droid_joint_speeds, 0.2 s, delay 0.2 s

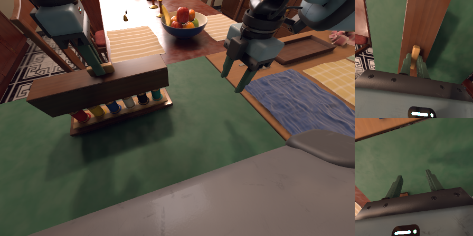R joints 150 57 -94 119 -71 96 -32, 446 -254 907, 0 1 -100, -100 -8 0, 60. L joints 152 22 -95 86 113 -96 -22, 542 89 957, 1 0 -100, -100 -8 -1, 15. Torso joints 251. Base. Camera 227 -21 1136, 52 -16 -84, -30 -96 0

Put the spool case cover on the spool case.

[0.00, 0.00, 0.00, 0.00, 0.00, 0.00, 0.00, 0.45, -0.03, 0.02, -0.01, 0.05, -0.03, 0.03, 0.02, 1.00, 0.000, 0.000, 0.000, 0.00]
